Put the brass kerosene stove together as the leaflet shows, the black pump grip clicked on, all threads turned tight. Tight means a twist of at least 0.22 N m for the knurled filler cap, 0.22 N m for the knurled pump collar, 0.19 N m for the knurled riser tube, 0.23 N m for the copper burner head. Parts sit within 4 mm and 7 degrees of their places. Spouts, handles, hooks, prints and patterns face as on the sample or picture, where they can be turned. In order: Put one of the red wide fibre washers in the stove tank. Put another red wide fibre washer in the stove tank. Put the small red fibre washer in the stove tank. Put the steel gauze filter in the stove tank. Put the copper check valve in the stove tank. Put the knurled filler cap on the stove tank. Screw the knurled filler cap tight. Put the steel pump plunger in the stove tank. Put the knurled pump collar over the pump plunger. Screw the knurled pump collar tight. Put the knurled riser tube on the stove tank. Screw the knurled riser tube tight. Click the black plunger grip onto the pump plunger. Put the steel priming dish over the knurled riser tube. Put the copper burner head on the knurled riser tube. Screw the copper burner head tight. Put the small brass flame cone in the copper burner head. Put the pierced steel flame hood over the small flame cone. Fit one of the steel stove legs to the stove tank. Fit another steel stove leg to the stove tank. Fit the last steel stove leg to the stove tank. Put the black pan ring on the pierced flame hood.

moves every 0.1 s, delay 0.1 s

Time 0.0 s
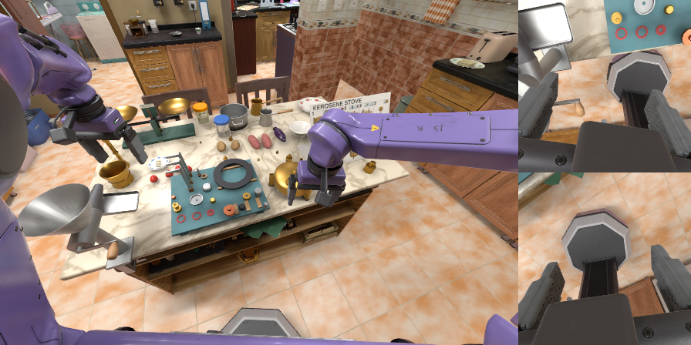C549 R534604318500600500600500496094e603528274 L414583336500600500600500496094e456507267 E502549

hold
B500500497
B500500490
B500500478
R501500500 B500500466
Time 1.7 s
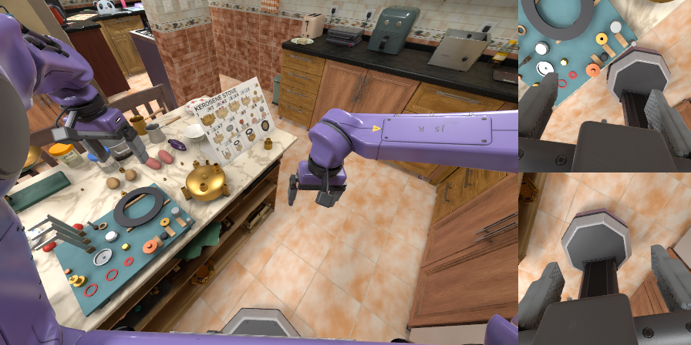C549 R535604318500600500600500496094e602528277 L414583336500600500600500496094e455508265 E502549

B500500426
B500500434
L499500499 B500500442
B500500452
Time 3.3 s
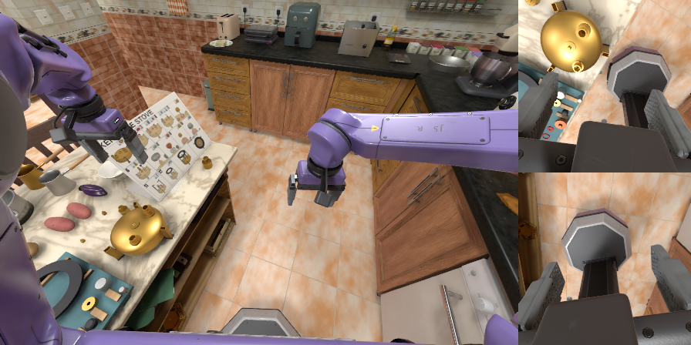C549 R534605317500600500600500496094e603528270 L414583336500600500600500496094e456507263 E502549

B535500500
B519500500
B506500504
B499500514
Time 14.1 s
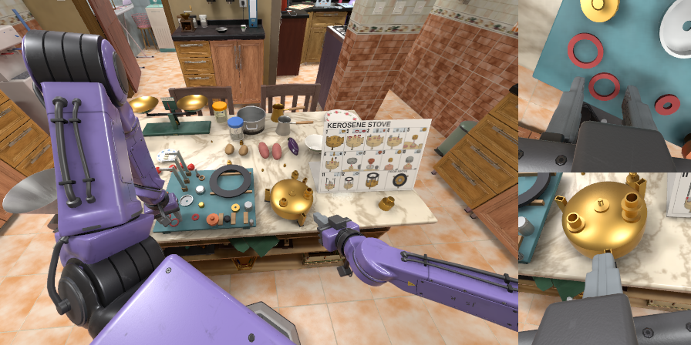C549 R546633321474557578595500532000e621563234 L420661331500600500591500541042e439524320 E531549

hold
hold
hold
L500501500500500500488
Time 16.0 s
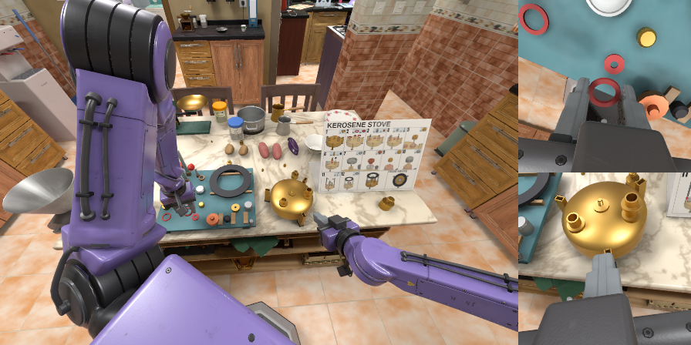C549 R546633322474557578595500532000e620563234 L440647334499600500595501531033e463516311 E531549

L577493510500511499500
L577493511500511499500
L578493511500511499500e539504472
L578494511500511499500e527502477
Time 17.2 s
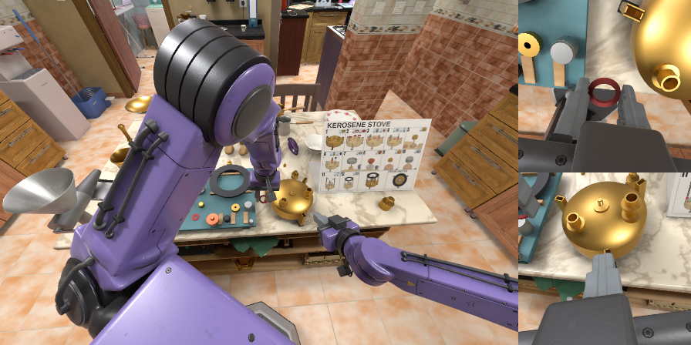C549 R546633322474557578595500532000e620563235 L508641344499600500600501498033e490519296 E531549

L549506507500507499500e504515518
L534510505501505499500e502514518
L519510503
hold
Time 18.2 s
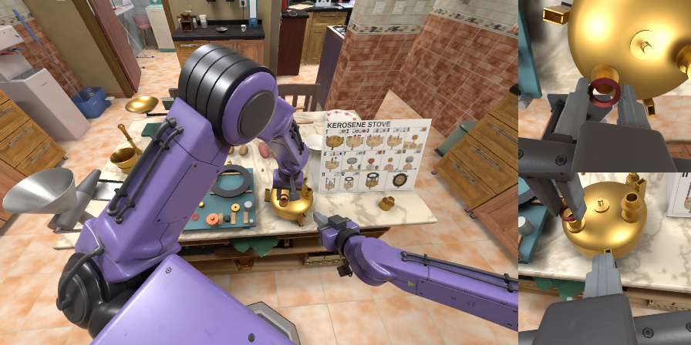C549 R546633322474557578595500532000e620563234 L524644346500600500599500490033e492524303 E531549

L500507500
L500508500
L500508500
L500508500
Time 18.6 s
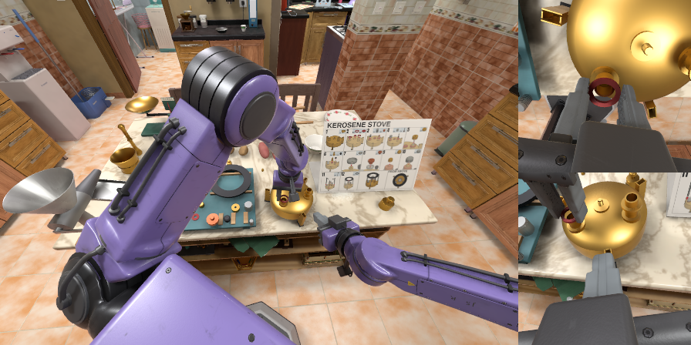C549 R546633322474557578595500532000e620563234 L524646346500600500599500490033e493525303 E531549

L500508500
L500508500
L500508500
L500508500
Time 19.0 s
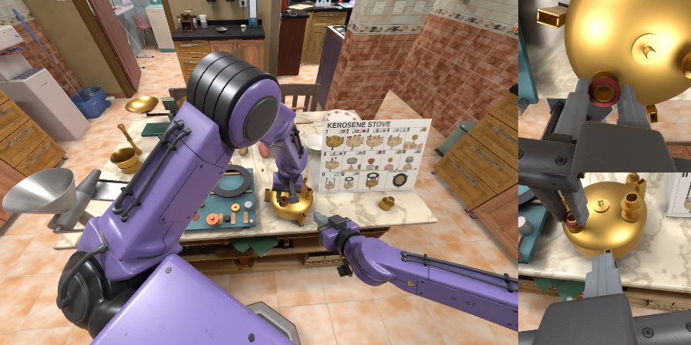C549 R546633322474557578595500532000e620563234 L524648346500600500599500490033e493527304 E531549

L500508500
L500507500
L500506500
hold
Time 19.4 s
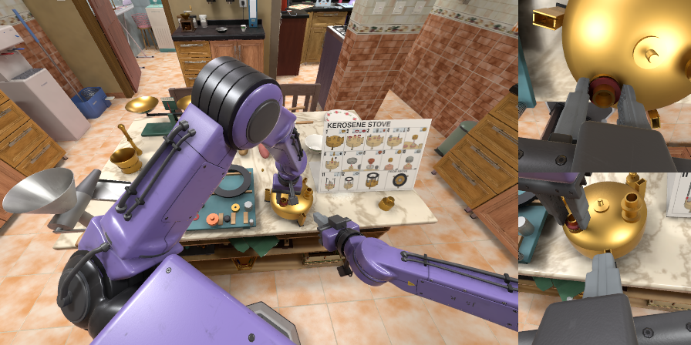C549 R546633322474557578595500532000e620563234 L524650346500600500599500490033e494528305 E531549

hold
hold
L500500500500500500510
L500500500500500500509
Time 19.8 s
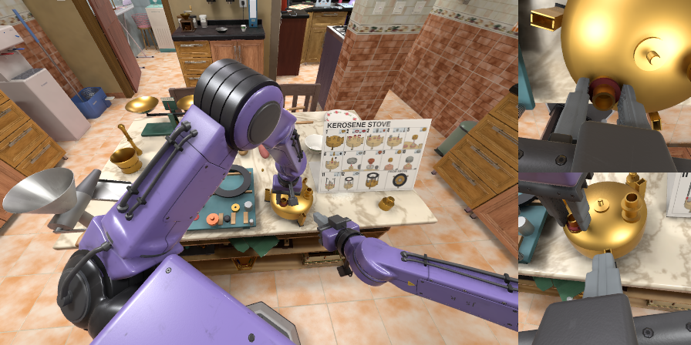C549 R546633322474557578595500532000e620563235 L524651346500600500599500490033e494529306 E531549

hold
hold
L500498499
L500491499
L499482499
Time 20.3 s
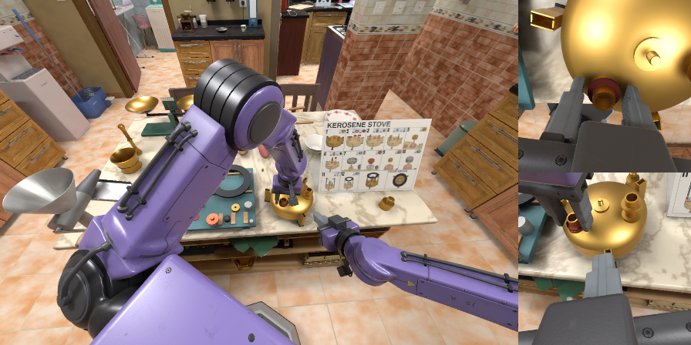C549 R546633322474557578595500532000e620563234 L524651346500600500599500490042e494529306 E531549

L494470499500499500500
L486462499499496500500
L470464498500492500500
L453473496499488500500
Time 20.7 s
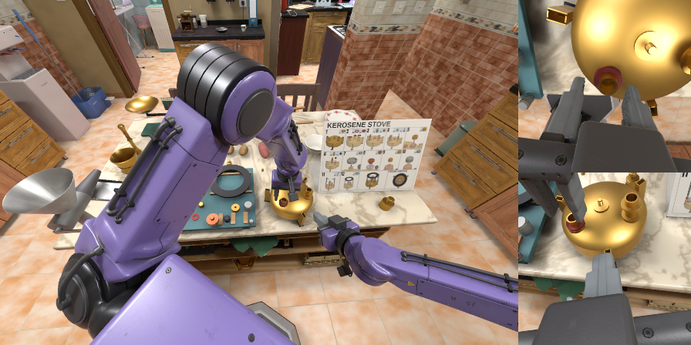C549 R546633322474557578595500532000e620563234 L522643346500600500600500491042e492524303 E531549

L439486495500484500500
L430497494499482500500
L426504493500480500500
L424508493500480501500
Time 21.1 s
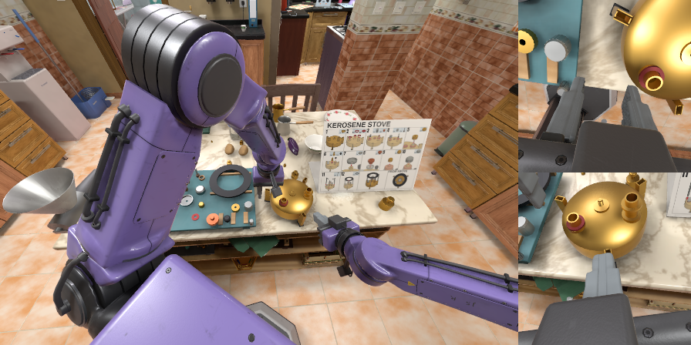C549 R546633322474557578595500532000e621563234 L505638345500600500600500507042e483516300 E531549

L424509493500480501500
L424510493500480501500
L424509493500480500500
L424510492500480500500
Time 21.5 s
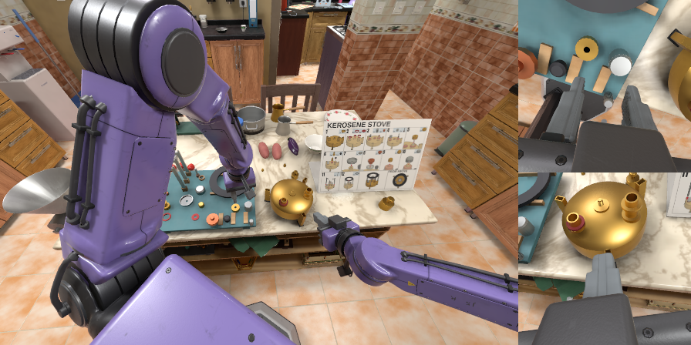C549 R546633322474557578595500532000e620563234 L483641343500600500596500527042e473513302 E531549

L423510492500480500500
L423510493500480501500
L423509493499479501500
L424509493499479501500
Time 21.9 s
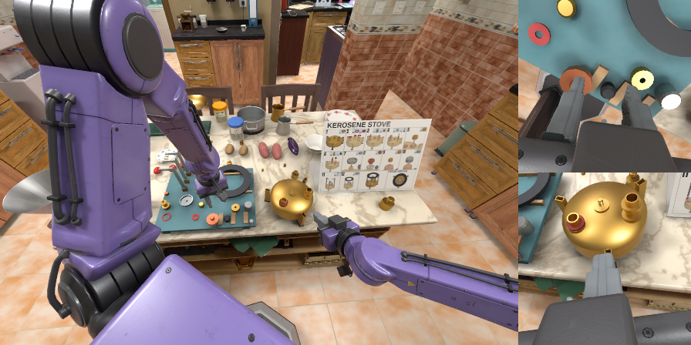C549 R546633322474557578595500532000e621563234 L460644341501600500588499547042e461512306 E531549

L424509493500480501500
L423510493500480501500
L423510493500480501500
L424511494500480501500
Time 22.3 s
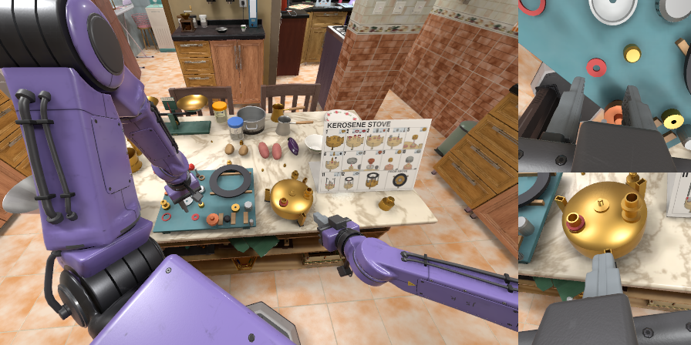C549 R546633322474557578595500532000e621563234 L438646339501600500577499564042e447513309 E531549

L430512495500482501500
L438515495500484501500
L452516496500488501500
L467517498500491501500
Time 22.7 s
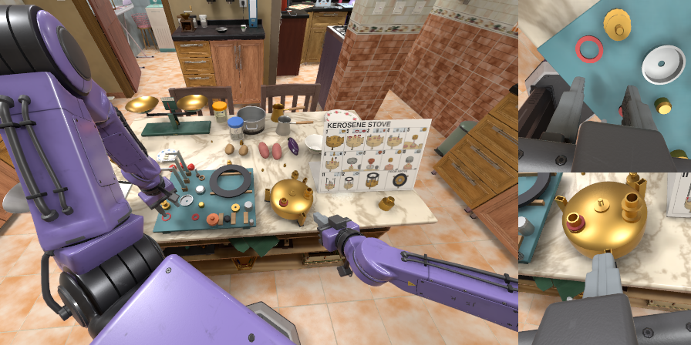C549 R546633322474557578595500532000e621563234 L417650337501600500564499577042e434516311 E531549

L482513499
hold
L497503500
hold
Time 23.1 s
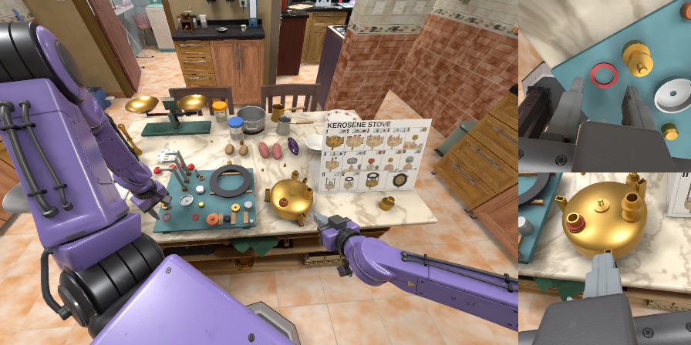C549 R546633321474557578595500532000e621563234 L411654337501600500559500581042e428520313 E531549

hold
L499509500
L500519500
L500525500
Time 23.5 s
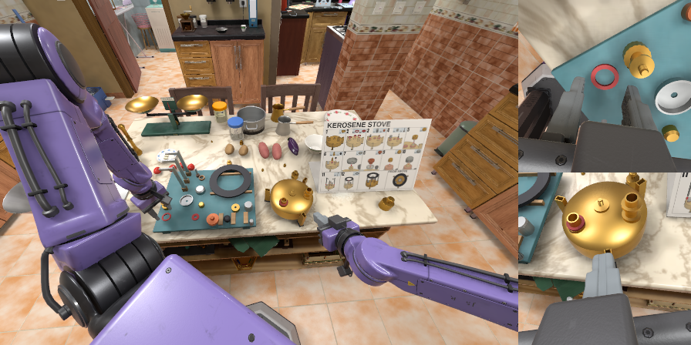C549 R546633322474557578595500532000e620563235 L411655337500600500559500581042e428521313 E531549

L500526500
L499519500
L500512500
hold
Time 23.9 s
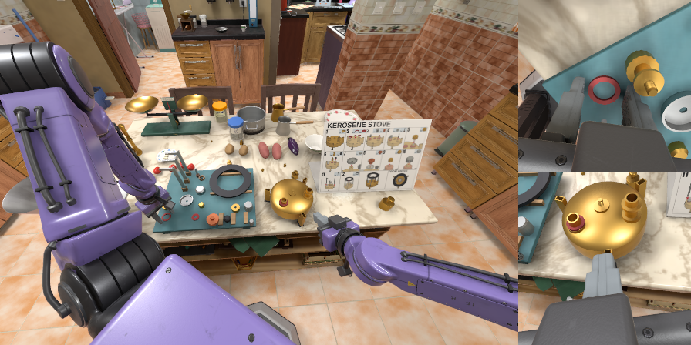C549 R546633321474557578595500532000e621563234 L411662337500600500559500581042e425526317 E531549

hold
hold
L500500500500500500488
hold
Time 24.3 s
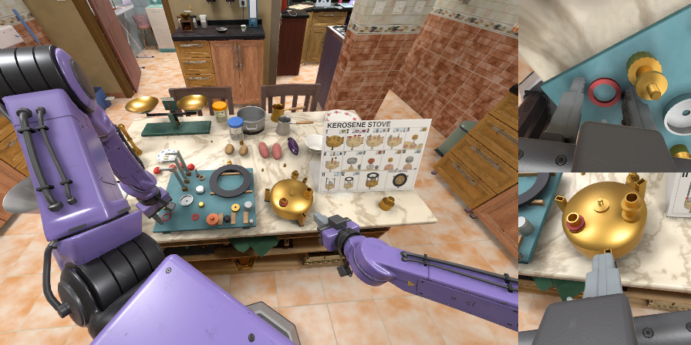C549 R546633322474557578595500532000e620563234 L411663337500600500559500581042e424527318 E531549

hold
hold
L500500500500500500495
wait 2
L500491500
L502482500500501500500
L514474502500504500500
L530471503500507500500
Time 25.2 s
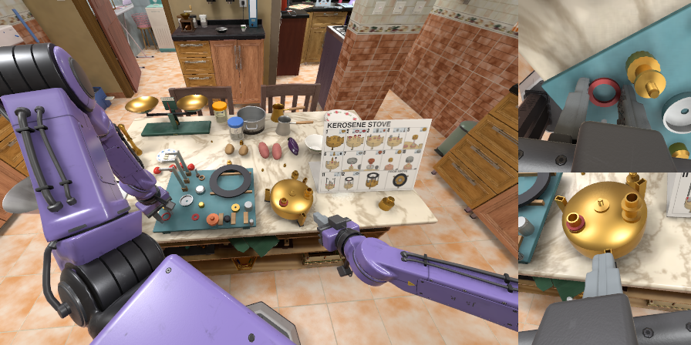C549 R546633321474557578595500532000e621563234 L411662337500600500559500581033e425526317 E531549

L549474506500510500500
L563479508500513500500
R501500500 L573484509500516500500
L577487510500517500500
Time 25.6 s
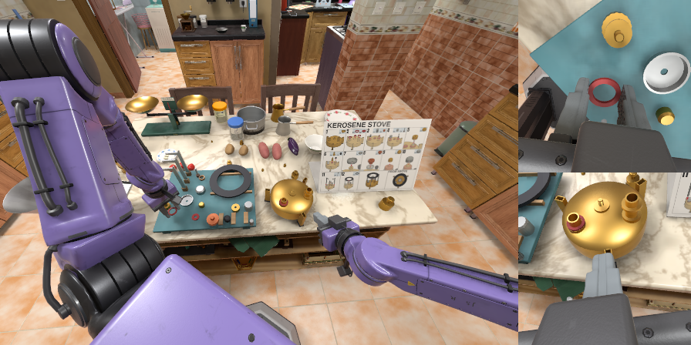C549 R546633322474557578595500532000e621563235 L422654338500600500565500576033e435519314 E531549

L579488509500517500500
L580488509500517499500
L581488509500518499500
L581488510500518499500
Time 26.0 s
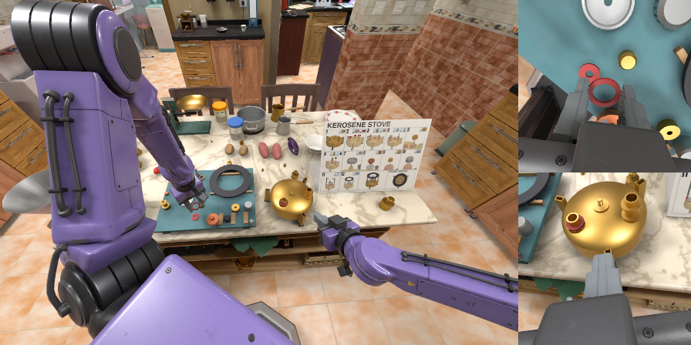C549 R546633321474557578595500532000e621563234 L445650341499600500577501563033e452516313 E531549

L581489510500518499500
L581489510500518499500
L581489510500517499500
L581488510500517499500
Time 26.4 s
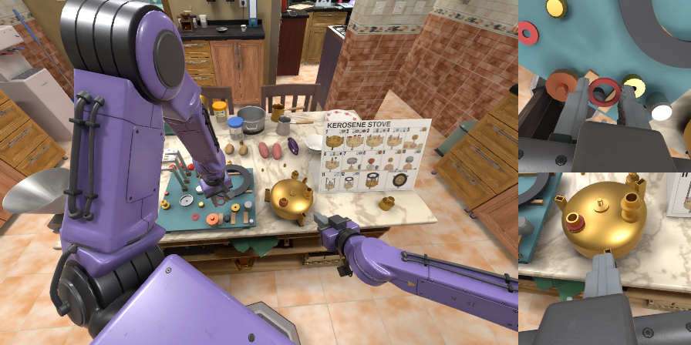C549 R546633322474557578595500532000e621563234 L468646344499600500588500548033e467515309 E531549

L581488510500517499500
L581488510499518499500
L581488511500518499500
L581488511500518499500
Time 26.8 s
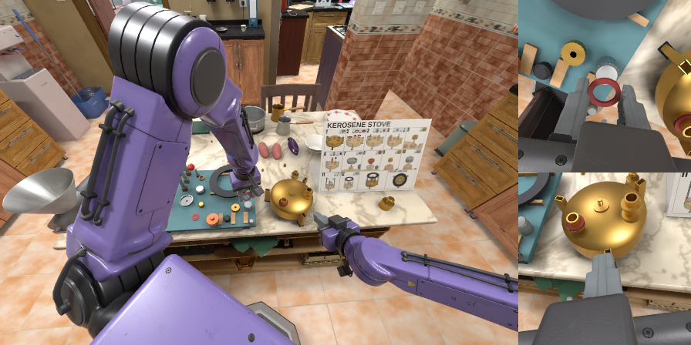C549 R546633322474557578595500532000e621563234 L492643347499600500595500532033e479517304 E531549

L581488510500518500500
L581488510500518500500e526519500
L581489509500517500500e522521506
L579490509500517499500e517524512
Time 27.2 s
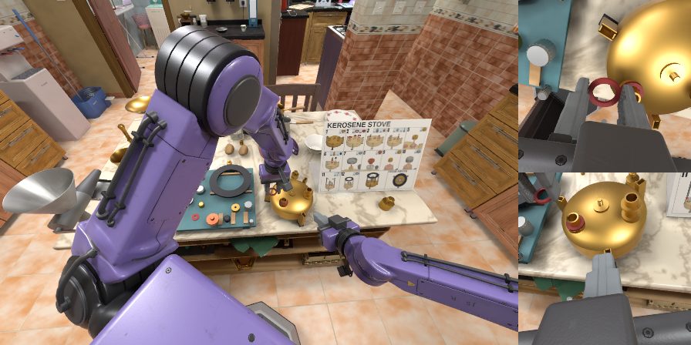C549 R546633322474557578595500532000e621563234 L516639350499600500599501514033e489521302 E531549

L575493510500516499500e516527515
L567496509500515499500e514530517
L553503507500511499500e511529518
L537508505500508499500e508525515
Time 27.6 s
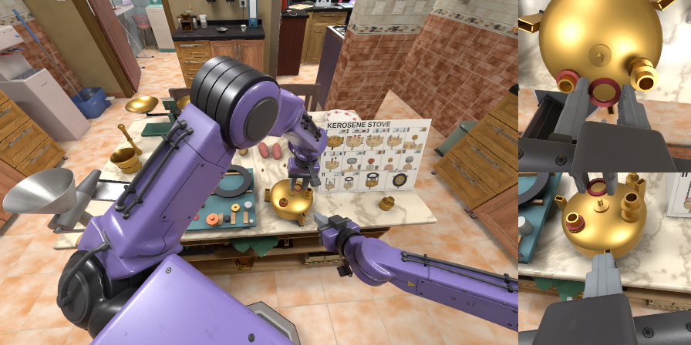C549 R546633322474557578595500532000e620563234 L536637353499600500600501498033e494529306 E531549

L521509503e505517510
L510506502
hold
hold
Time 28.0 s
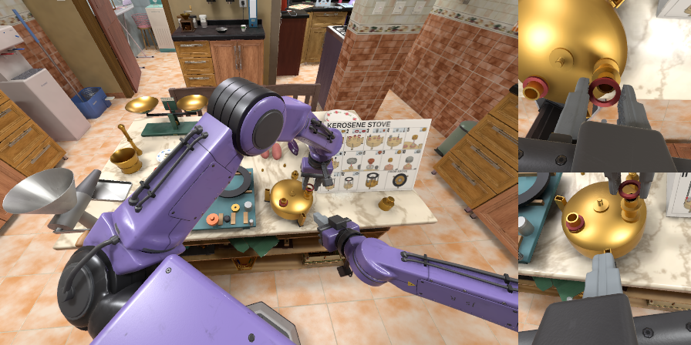C549 R546634321474557578595500532000e620563234 L548639354500600500599500489033e496536310 E531549

hold
hold
L500501500
L500503500
L500505500
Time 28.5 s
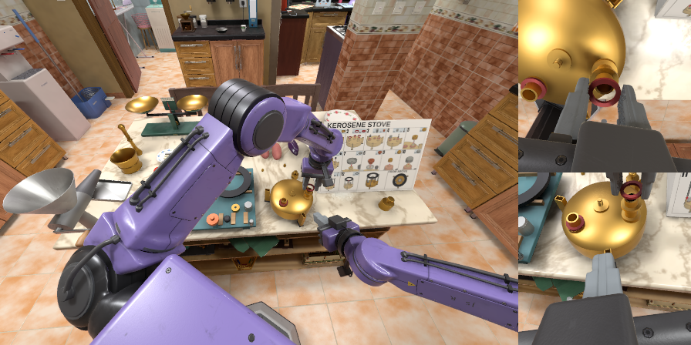C549 R546633321474557578595500532000e621563234 L548640354500600500599500489033e496536310 E531549

L500507500
L500507500
L500508500
L500508500
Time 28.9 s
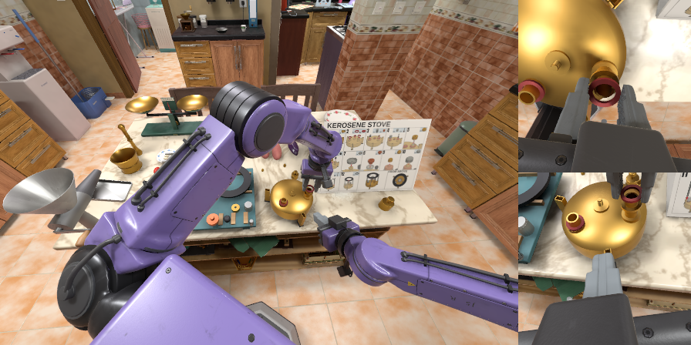C549 R546633321474557578595500532000e621563234 L549641354500600500599500489033e497537310 E531549

L499508500
L499508500
L499508500
L500506500
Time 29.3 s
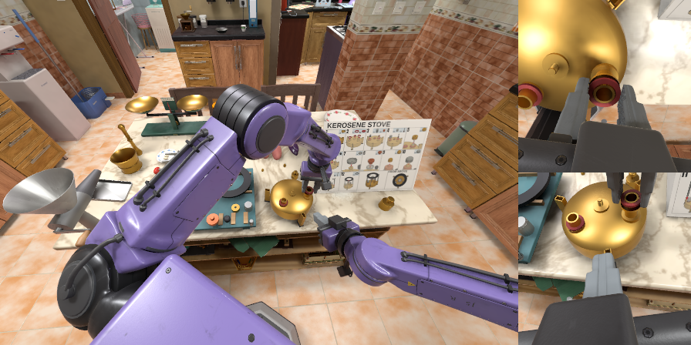C549 R546633322474557578595500532000e621563234 L548644354500600500599500489033e497538311 E531549

L500504500
hold
hold
hold
L500500500500500500510
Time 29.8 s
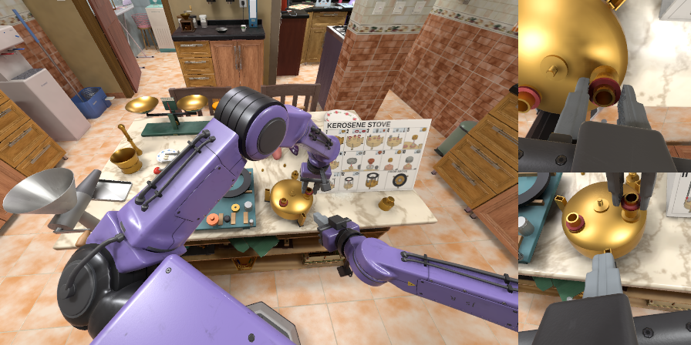C549 R546633322474557578595500532000e621563234 L548645354500600500599500489033e498539311 E531549

L500500500500500500508
hold
hold
L500498500
L500491500
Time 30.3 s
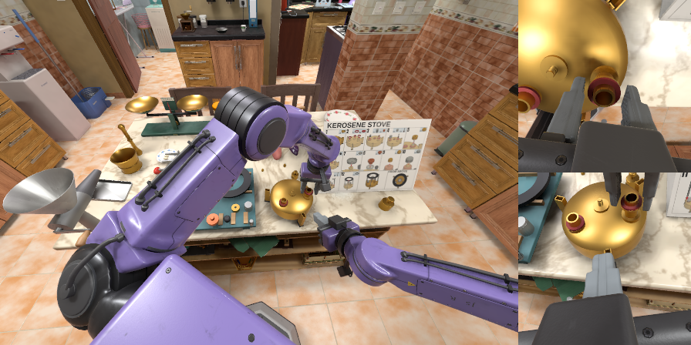C549 R546633322474557578595500532000e621563234 L548645354500600500599500489041e498539311 E531549

L497483499
L485479497500498500500
L469479494500496500500
L451487491500493500500
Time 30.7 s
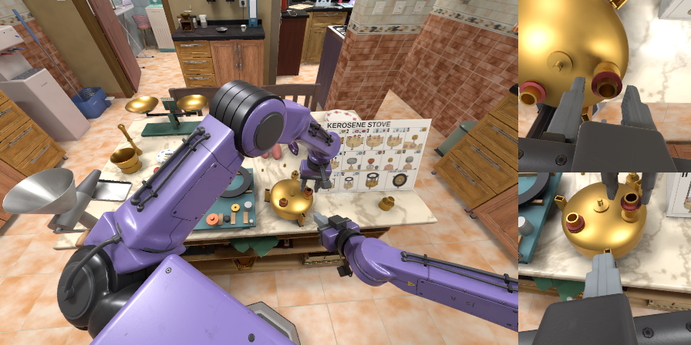C549 R546634321474557578595500532000e620563234 L547641354500600500599500490041e497537310 E531549

L437495490500491500500
L429502488500490500500
L425506487500490501500
L423508486500490501500
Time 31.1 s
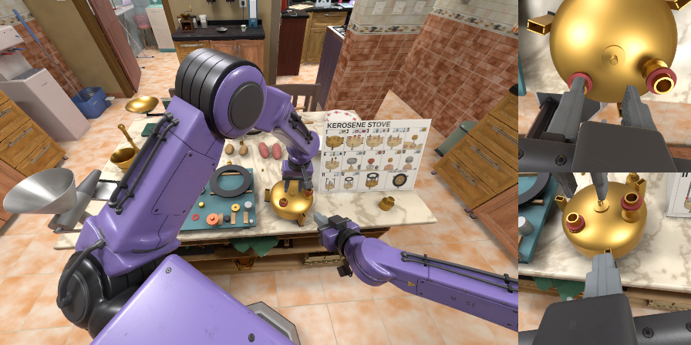C549 R546633322474557578595500532000e621563234 L529639351501600500600499499041e489526308 E531549

L423509487500489501497
L422509487500489500500
L423509487500489500500
L423509486500490500500
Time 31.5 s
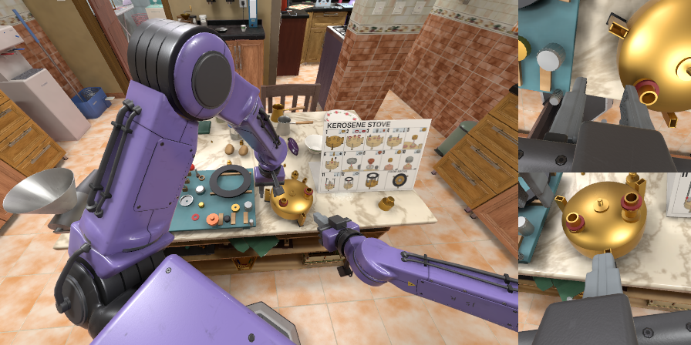C549 R546633322474557578595500532000e620563234 L506642348500600500600500510038e479519308 E531549

L423509486499490501500
L423509486499490501500
L423509486500489501500
L423509486500489501500
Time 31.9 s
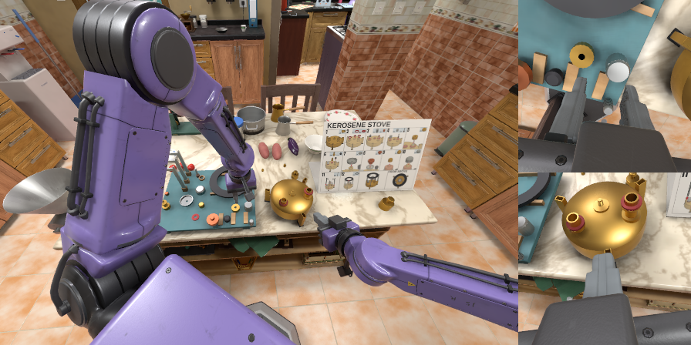C549 R546633322474557578595500532000e621563234 L483644344500600500598500520038e468515309 E531549

L423509487500489501500
L423510487500489501500
L424511487500490501500
L429513488500490500500
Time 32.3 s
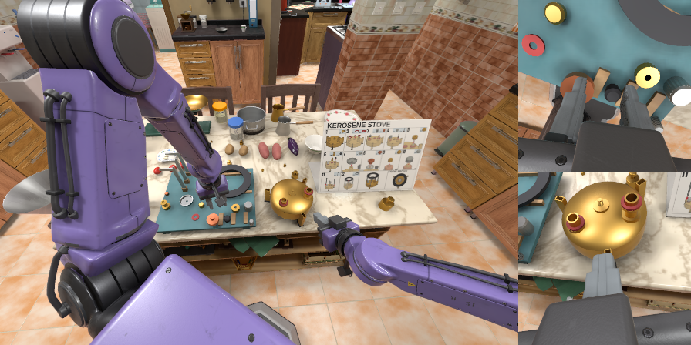C549 R546633322474557578595500532000e621563234 L460647340500600500595500531038e456514310 E531549

L437515489500492500500
L452517492500493501500
L467517494
L481513497
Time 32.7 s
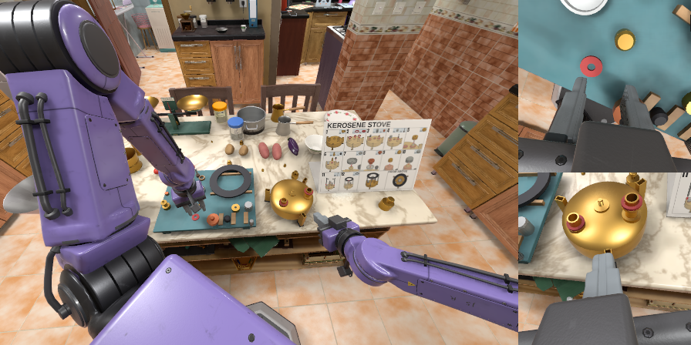C549 R546633322474557578595500532000e621563234 L442652337501600500592499539038e443516312 E531549

hold
hold
hold
hold
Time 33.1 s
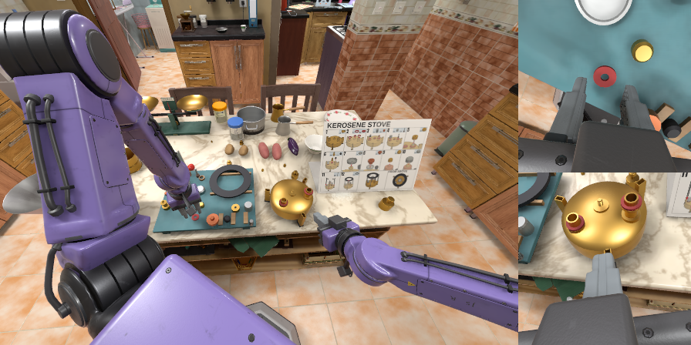C549 R546633322474557578595500532000e621563234 L439654336500600500592500540038e441518315 E531549

hold
L500509501
L501519501
L501525501
L500526500
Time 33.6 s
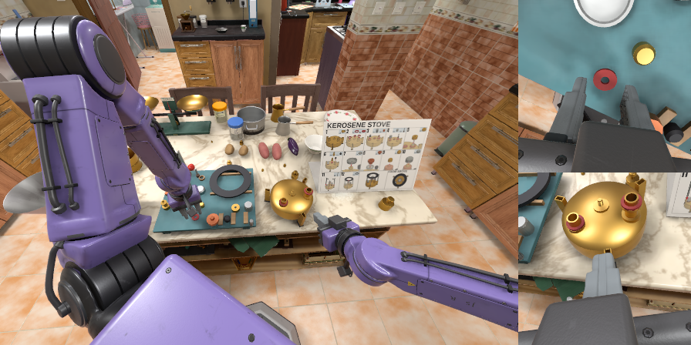C549 R546633322474557578595500532000e621563235 L439657337499600500592501540038e441520317 E531549

L500519500
L500512500
hold
hold
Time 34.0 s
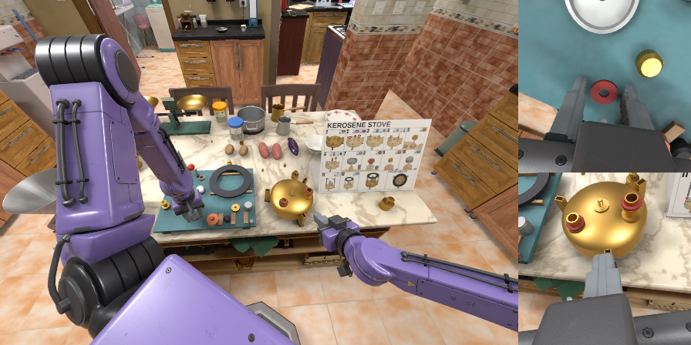C549 R546633321474557578595500532000e621563234 L439663337499600500592500540038e441525321 E531549

hold
L500500500500500499486
hold
hold
